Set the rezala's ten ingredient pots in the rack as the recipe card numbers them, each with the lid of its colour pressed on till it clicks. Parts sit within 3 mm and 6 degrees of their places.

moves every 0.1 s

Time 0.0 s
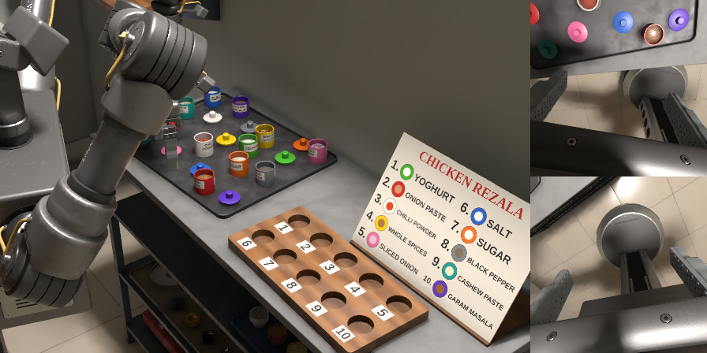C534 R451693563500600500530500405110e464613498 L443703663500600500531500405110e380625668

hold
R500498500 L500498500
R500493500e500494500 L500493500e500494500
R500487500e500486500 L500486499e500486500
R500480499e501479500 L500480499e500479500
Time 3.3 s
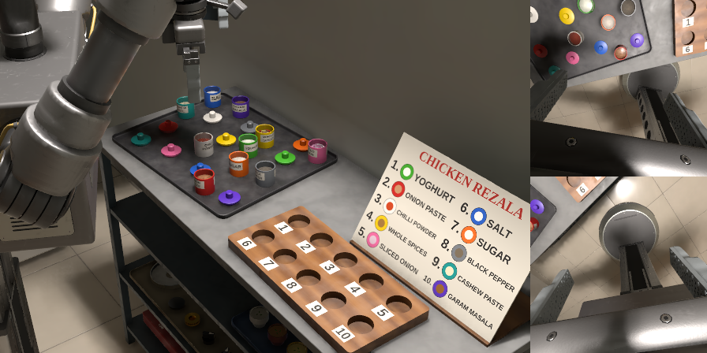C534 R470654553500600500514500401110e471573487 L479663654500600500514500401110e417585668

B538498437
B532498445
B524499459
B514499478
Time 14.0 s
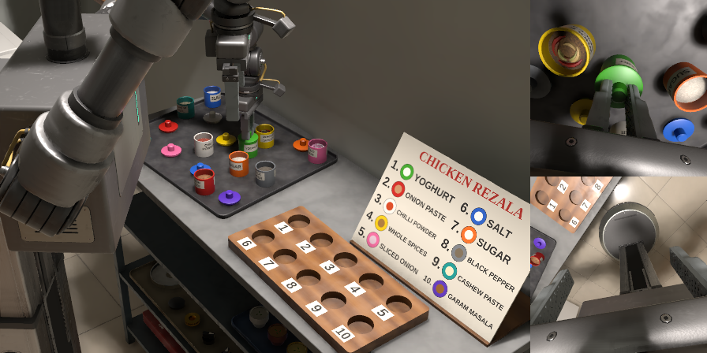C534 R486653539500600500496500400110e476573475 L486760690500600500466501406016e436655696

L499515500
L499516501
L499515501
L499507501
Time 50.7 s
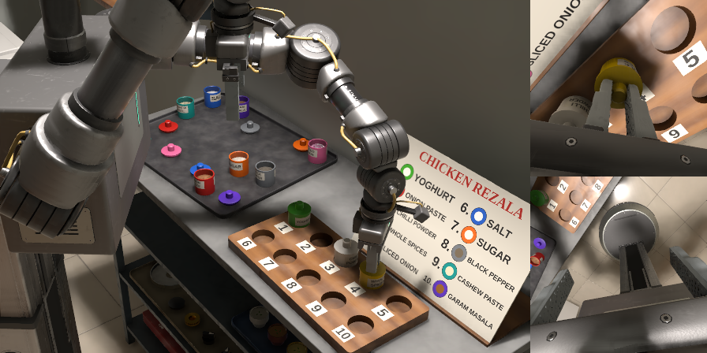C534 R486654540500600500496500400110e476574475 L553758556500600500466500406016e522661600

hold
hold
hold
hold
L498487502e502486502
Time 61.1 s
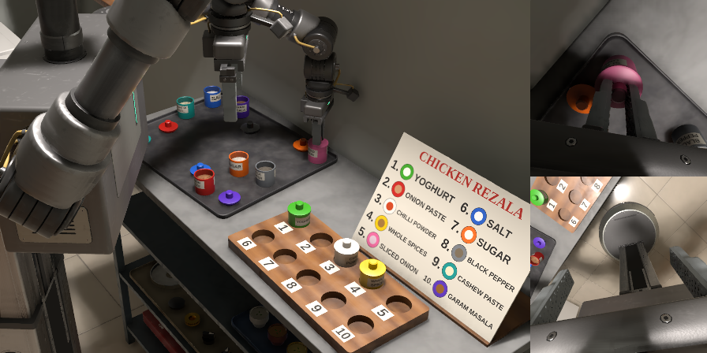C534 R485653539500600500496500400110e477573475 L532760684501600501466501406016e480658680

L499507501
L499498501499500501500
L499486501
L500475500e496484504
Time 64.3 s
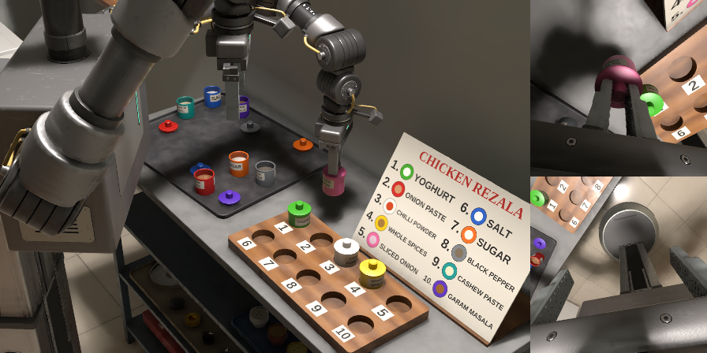C534 R487653540500600500496500400110e476573475 L537740617501600500466501406016e502647659

L504495438e529492456
L508496439e528496451
L516495441
L523496443
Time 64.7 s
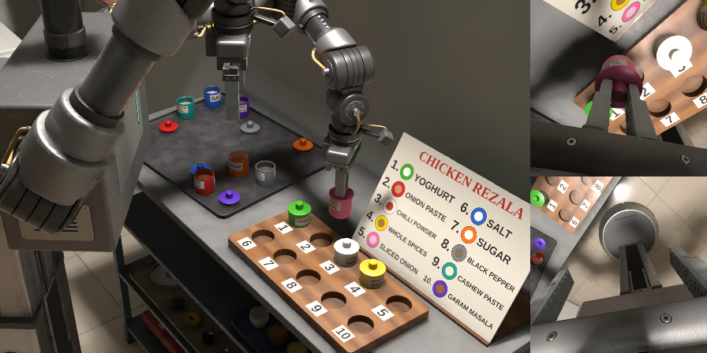C534 R486653540500600500496500400110e477573475 L540738593500600501466501406016e513644641

L527496444
L528496444
L527495444
L527495443e510499436
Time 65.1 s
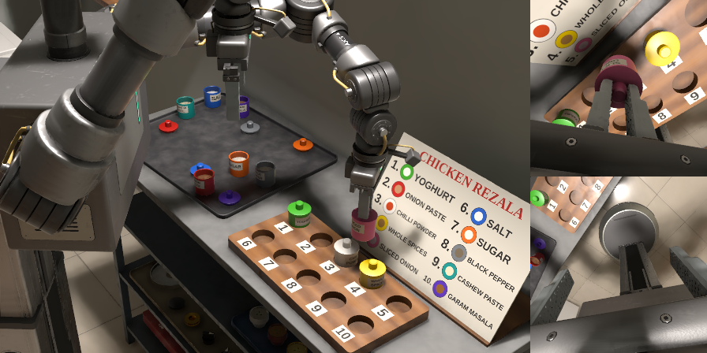C534 R487654540500600500496500400110e477573475 L551737572500600500466500406016e520646619

L527497443e506499433
L526500443
L525508445
L522517449
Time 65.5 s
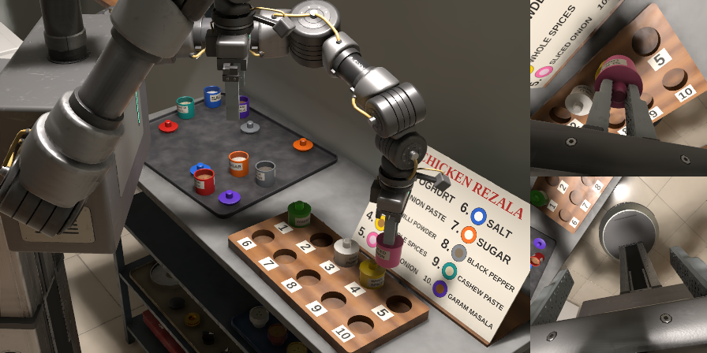C534 R487653540500600500496500400110e476573475 L561737550500600500466500406016e521647591

L517525463
L510526479
L504519493
hold
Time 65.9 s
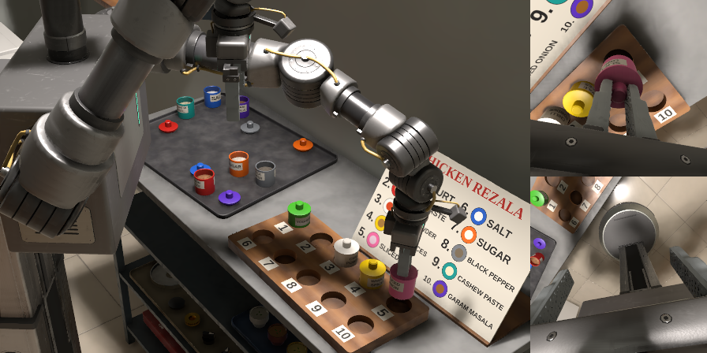C534 R487654540500600500496500400110e476573475 L566746539500600500466500406016e517657572

hold
hold
L500500500
hold
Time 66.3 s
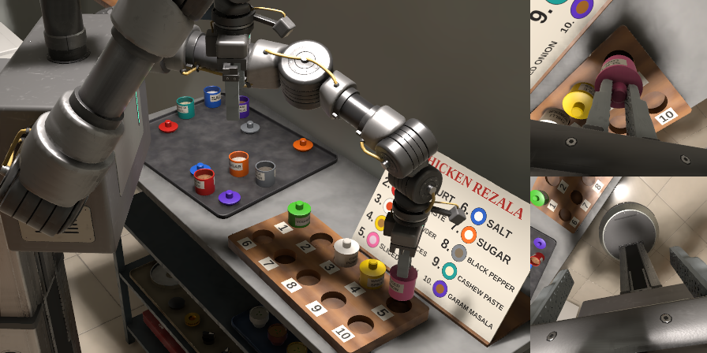C534 R486654540500600500496500400110e476573475 L566746539500600500466500406016e517657573

hold
hold
hold
L499511501
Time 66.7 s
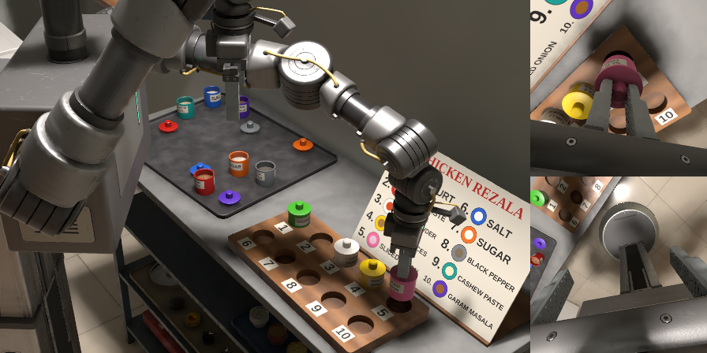C534 R487654540500600500496500400110e476573475 L566746539500600500466500406016e517657572

L498522501
L498527501
L500521500
L500516500
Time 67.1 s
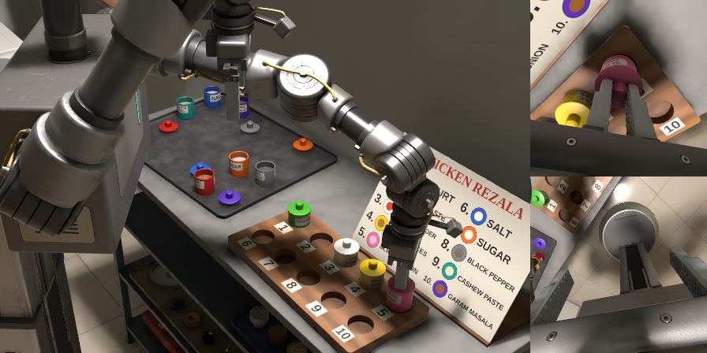C534 R487654540500600500496500400110e476573475 L565755539500600500466500406016e516664571

L500513500
L500507500
hold
hold
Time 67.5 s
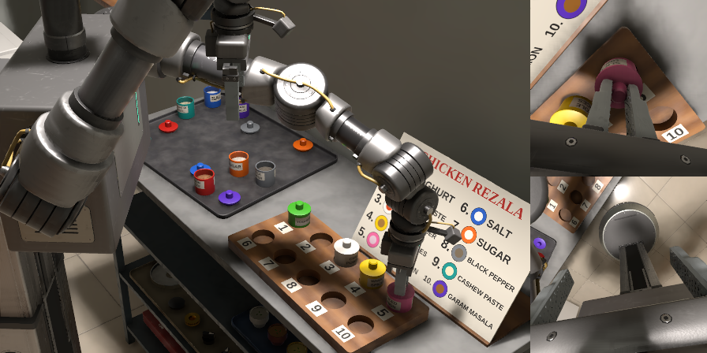C534 R486653540500600500496500400110e476573475 L565758539501600500466500406016e515666569

hold
L500501500500500501518
hold
hold
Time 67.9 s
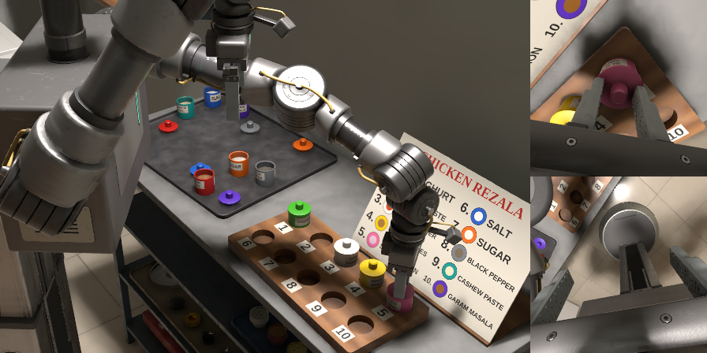C534 R486654540500600500496500400110e476573475 L566758540500600500466500406034e515667568

hold
hold
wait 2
L498486502
L495472505e512472528
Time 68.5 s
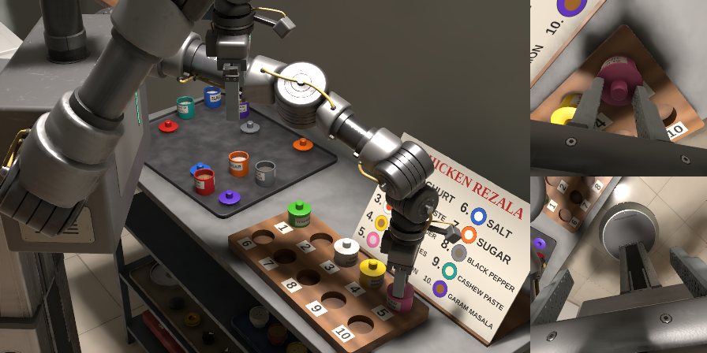C534 R487654540500600500496500400110e476573475 L565755540500600500466500406034e515666569

L488464515e518461549
L477467525
L468478535
L462491541
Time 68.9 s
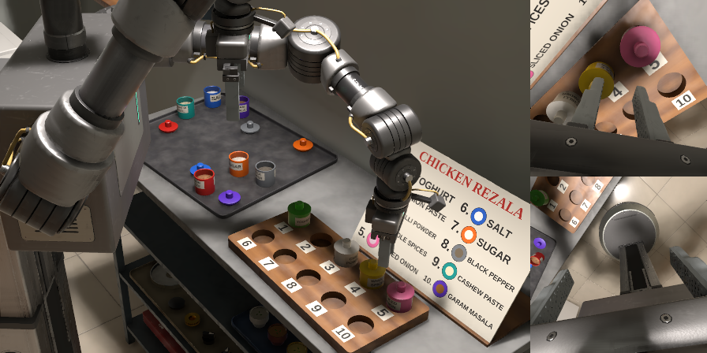C534 R486654540500600500496500400110e477573475 L556745550501600500466501406034e522653591

L459502545
L458504545
L458505545e494500558
L458504546e491500555
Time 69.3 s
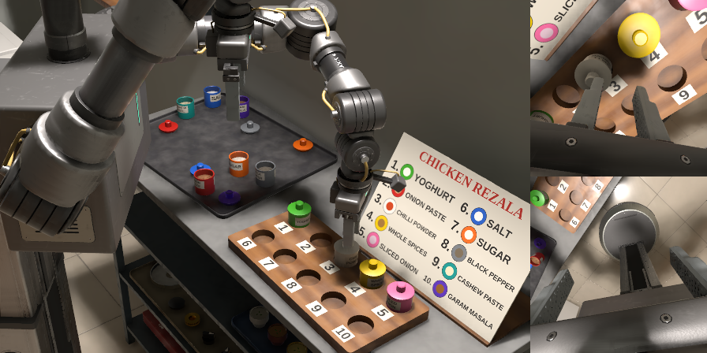C534 R487654540500600500496500400110e476573475 L540746567501600500466500406034e521652616

L458504546e489501552
L457504546e486501550
L457505546
L459504545
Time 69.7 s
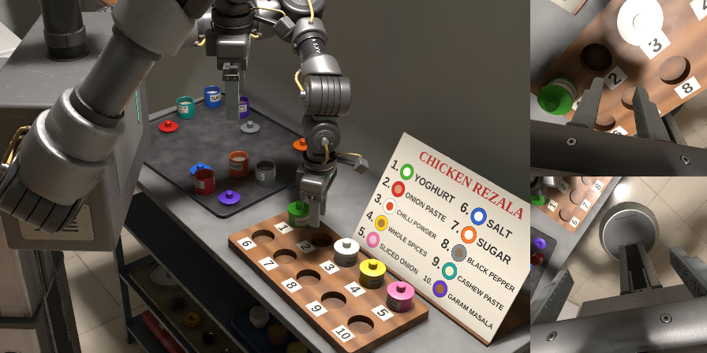C534 R486653540500600500496500400110e477573475 L524747584501600500466500406034e515653636

L459505545
L458504545
L458503545
L459503544
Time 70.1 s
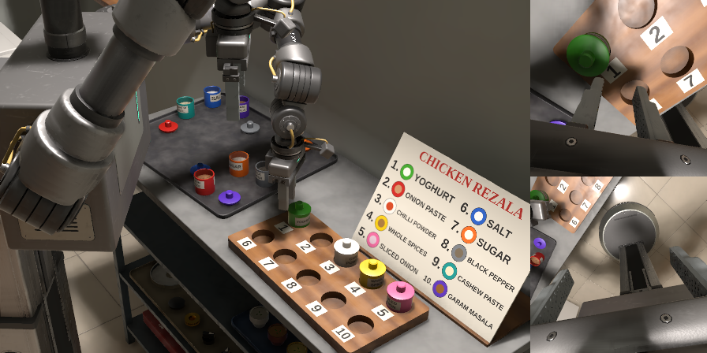C534 R487654540500600500496500400110e477573475 L508749602500600500466500406034e506655654

L459504544
L458505545e461503545
L459505545e456503544
L459505545e450503543
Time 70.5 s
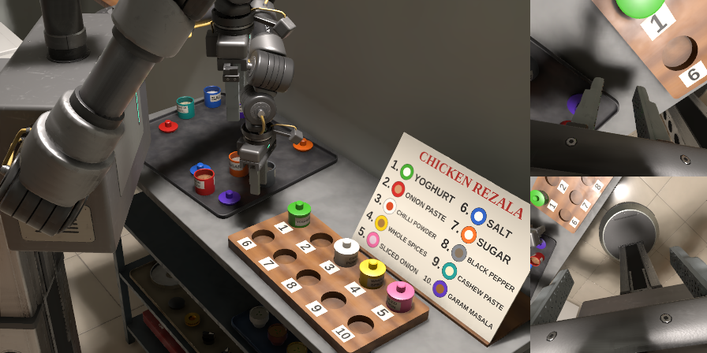C534 R487654540500600500496500400110e477573475 L492751619500600500466500406034e491656671

L459507544
L460509543
L466511537
L475513527
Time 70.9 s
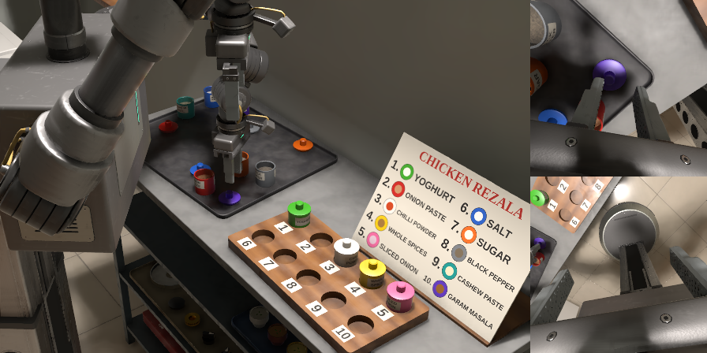C534 R486653540500600500496500400110e476573475 L478754634500600500466500406034e468658687

L487510515
hold
hold
hold
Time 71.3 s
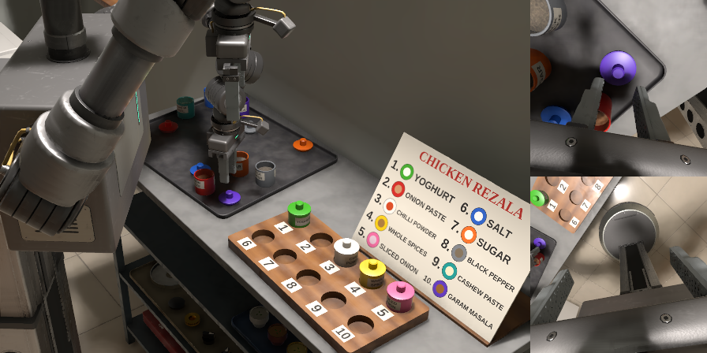C534 R487654540500600500496500400110e476573475 L476756637500600500466500406034e462659689

hold
L500515500
L500529500
L500534500
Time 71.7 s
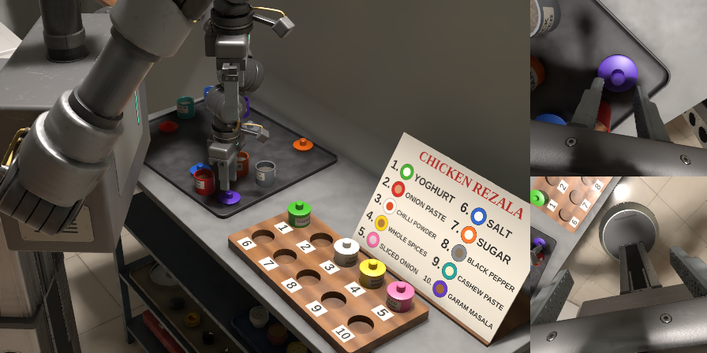C534 R486653540500600500496500400110e476573475 L476763637500600500466500406034e463662688

L501528500
L500519500
L500512500
L499505500
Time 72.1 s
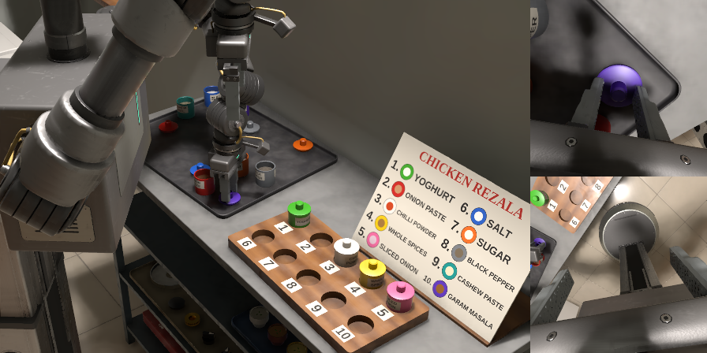C534 R487653540500600500496500400110e476573475 L476770637500600500466500406034e464666687

hold
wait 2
L500500500500500500466
hold
hold
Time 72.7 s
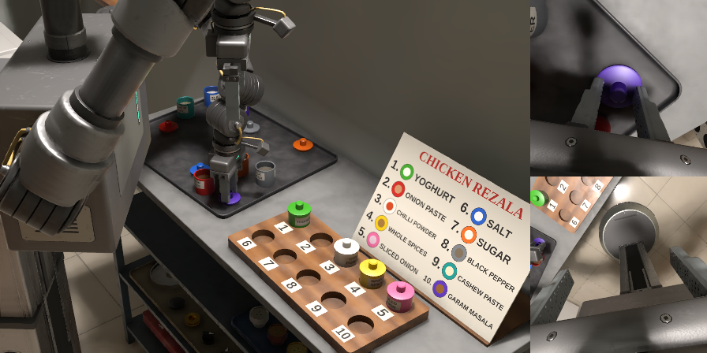C534 R487654540500600500496500400110e476573475 L476770637500600500466500406032e464666687

hold
hold
hold
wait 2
L500486502
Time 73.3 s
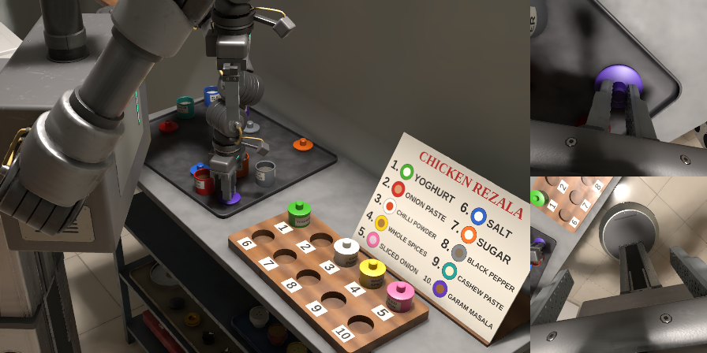C534 R486654540500600500496500400110e476573475 L476770637500600500466500406016e464666687

L500471507
L501459518
L501458531
L501463543
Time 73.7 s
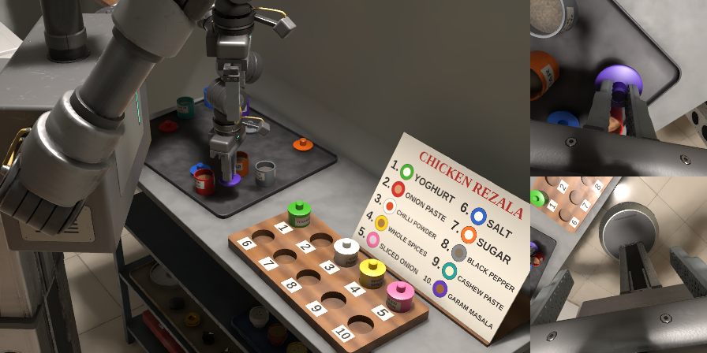C534 R487654540500600500496500400110e477573475 L476757643500600500466500406016e454659692

L501471552
L502481558
L502488560
L502493560e460499501
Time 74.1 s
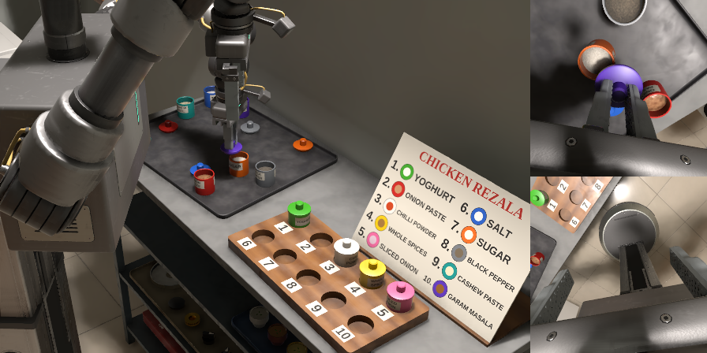C534 R486653540500600500496500400110e476573475 L477749664500600500466500406016e432654696

L503496559e469502500
L502498560
L502500561
L502501561
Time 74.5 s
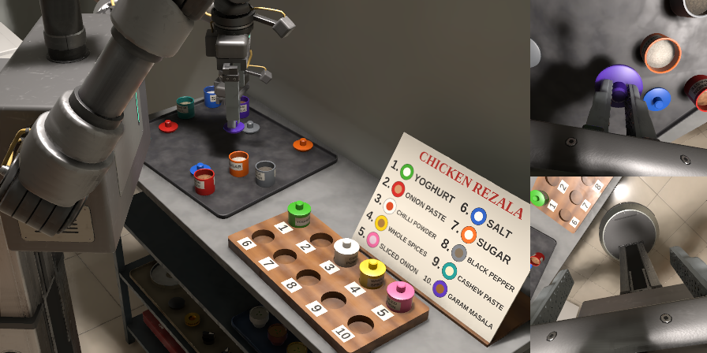C534 R486653540500600500496500400110e476573475 L477748687500600499466499406016e423654696

L502501561
L502501560
L503500560
L503501560
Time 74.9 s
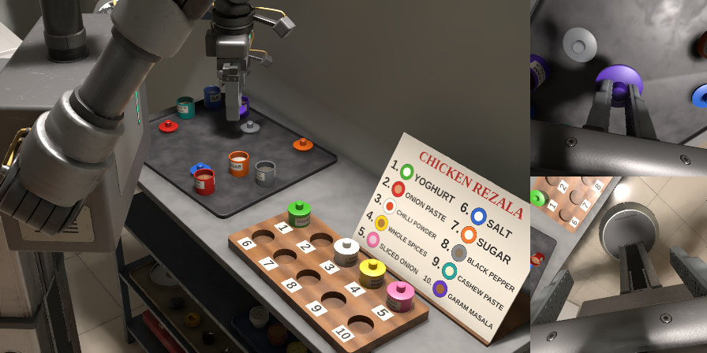C534 R486653540500600500496500400110e476573475 L478748711500600499466499406016e425654696

L503501560
L503501561
L503501559
L503501550
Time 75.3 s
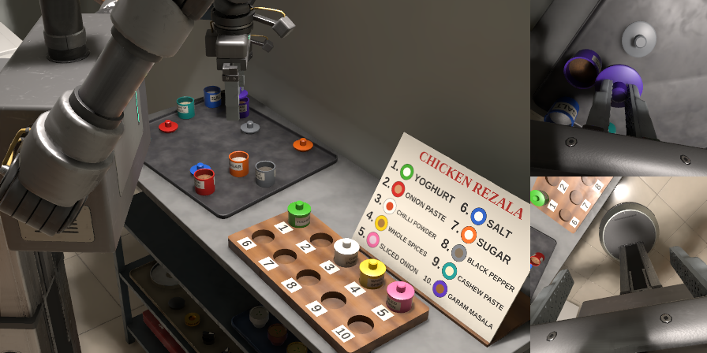C534 R486653540500600500496500400110e476573475 L478748734500600499466499406016e438655695

L502500538
L502500522501500500500
hold
hold
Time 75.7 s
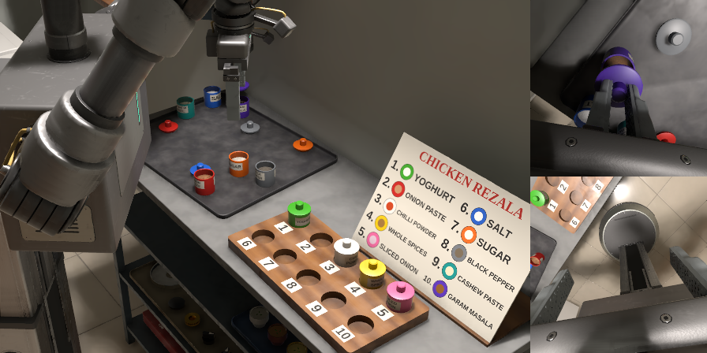C534 R487654540500600500496500400110e476573475 L479749744500600500466500406016e450658693

hold
hold
L501514500e504503499
L501527501
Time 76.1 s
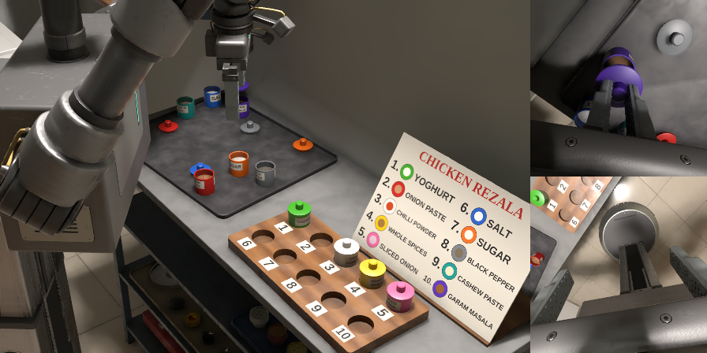C534 R486653540500600500496500400110e476573475 L479750744500600500466500406016e450658693

L501529500
L500521500
L500515500
L500513499
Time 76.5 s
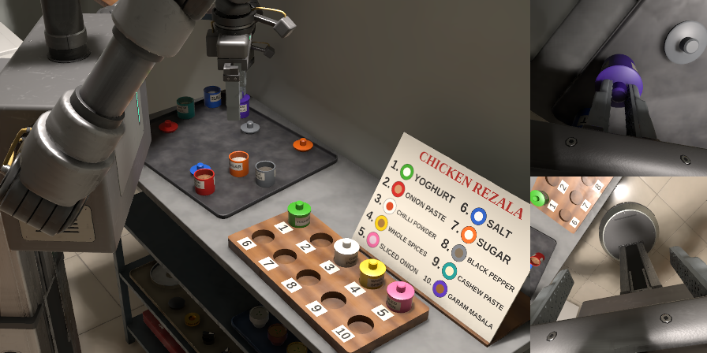C534 R487654540500600500496500400110e476573475 L479760744500600500466500406016e453663692

L500512499
L500514499
L500515500
L500514500
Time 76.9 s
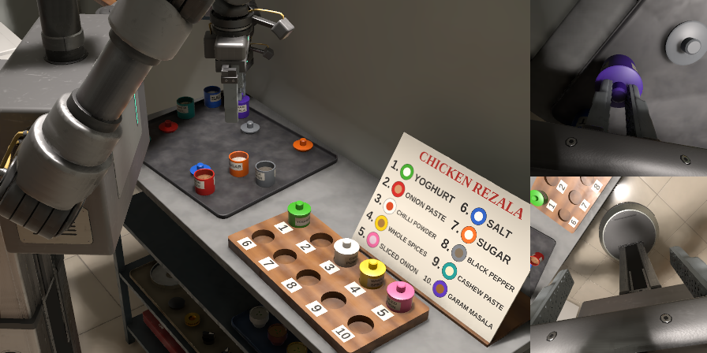C534 R486653538500600501496501400110e477573475 L479760744501600501467501406016e454664691

L500506500
L500497500
L500485500
L500474500
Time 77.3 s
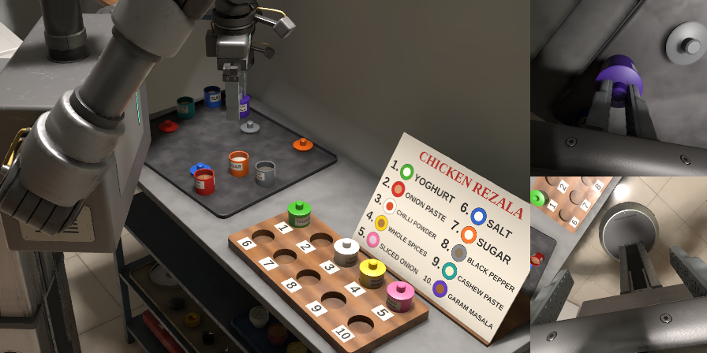C534 R487654541500600500496500400110e476573475 L479759745500600500466500406016e452662692

L499476498
L499487497
hold
hold
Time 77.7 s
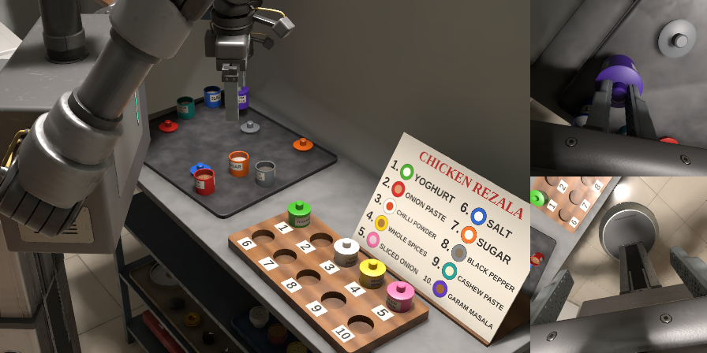C534 R486653539500600500496500400110e476573475 L479752744500600500466500406016e451659693

L501501501
hold
hold
hold
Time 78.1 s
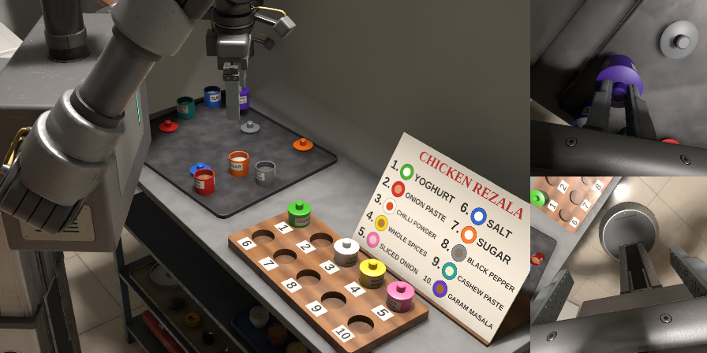C534 R487653540500600500496500400110e476573475 L479753744500600500466500406016e451659693

hold
hold
hold
hold
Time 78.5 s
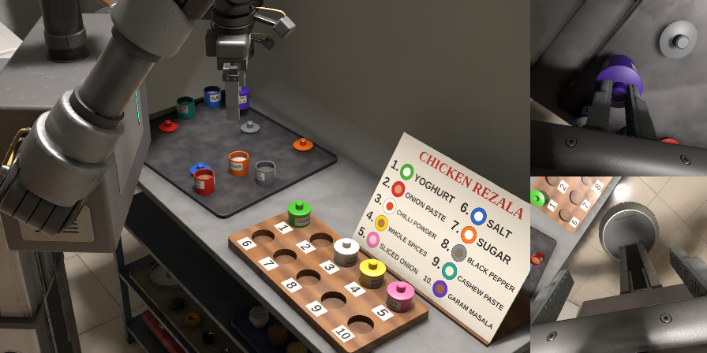C534 R487653540500600500496500400110e476573475 L479753744500600500466500406016e451659693

hold
L503489489
L507480477
L512476461
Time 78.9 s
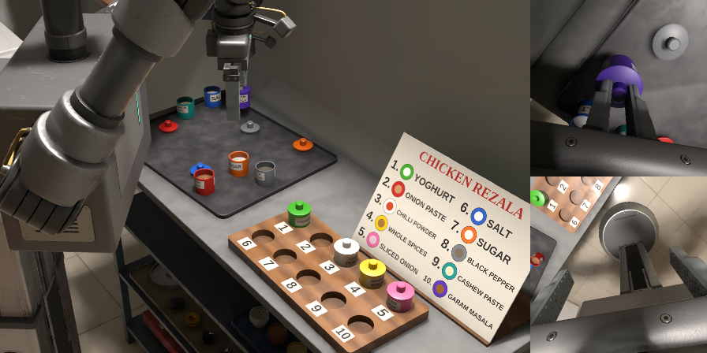C534 R487654540500600500496500400110e476573475 L481749741500600500466500406016e446656694

L514480449
L516484441
L518488439
L519491438
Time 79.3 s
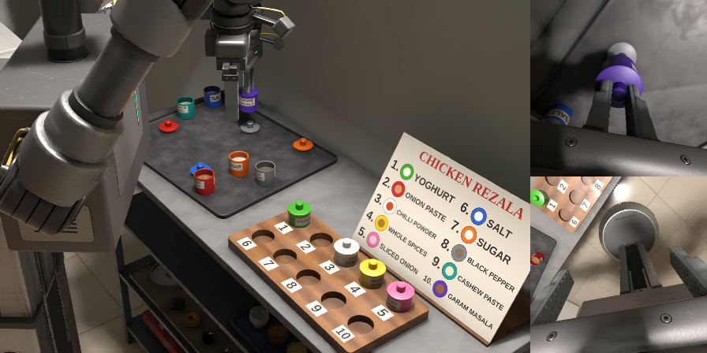C534 R486653540500600500496500400110e476573475 L486743720500600501466501406016e435653696

L519494437
L518495437
L518496437
L518497438
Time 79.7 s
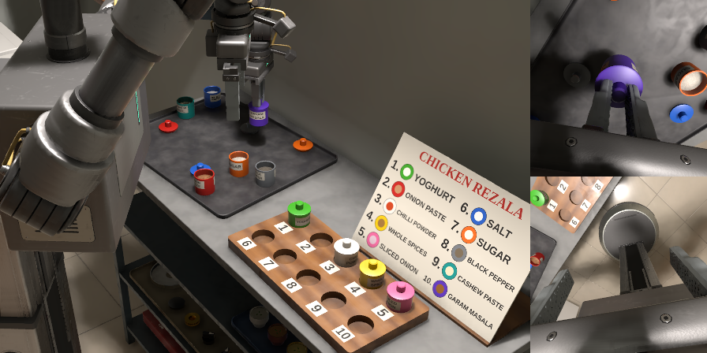C534 R486653540500600500496500400110e476573475 L494740697501600501466501406016e436653696

L518498437
L518499437
Re500500499 L518498437e537496492
L518498437e542494490
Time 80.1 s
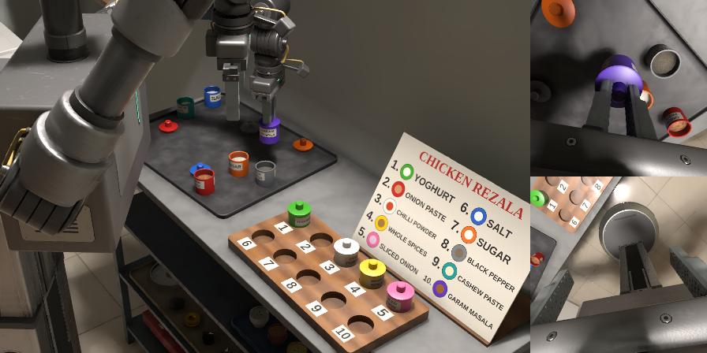C534 R487654540500600500496500400110e476573475 L501740673500600501466501406016e448653694

L519497439e546494487
L518498438e549497484
L518498438e551493479
L518498438e554489474
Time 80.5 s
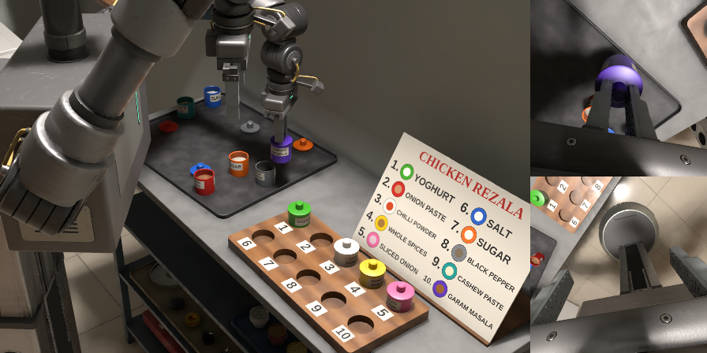C534 R486653540500600500496500400110e476573475 L508739649500600500466501406016e466651688

L518497439e555488468
L518497439e554487464
L518497438e554488458
L518497439e550490456
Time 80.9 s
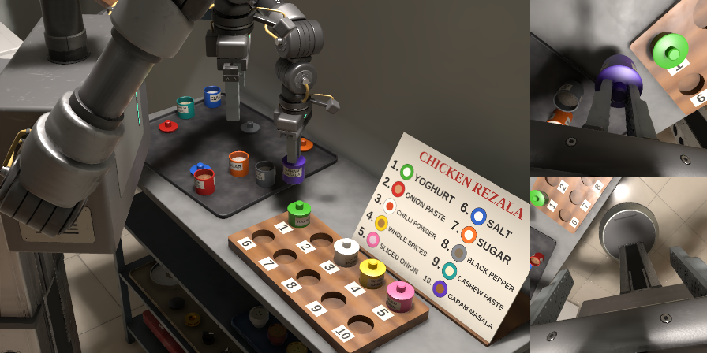C534 R487654540500600500496500400110e476573475 L515738626500600500466500406016e488646674

L518498439
L518498439
L518497438
L518498439
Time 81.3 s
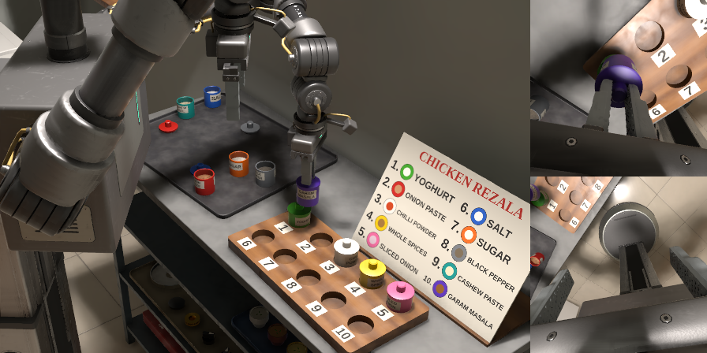C534 R487654540500600500496500400110e476573475 L523737602500600500466500406016e505645655

L518498439e531498445
L518497439e527497444
L518497439e523498442
L518497438e519501441
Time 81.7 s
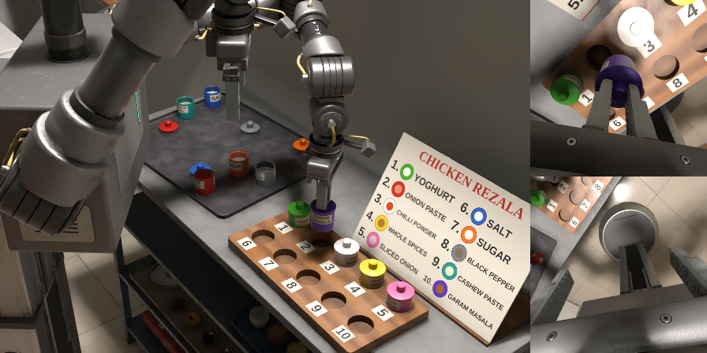C534 R487654540500600500496500400110e476573475 L530736579500600500466500406016e516644633

L518498439e515500440
L518498439
L518499439
L518502439
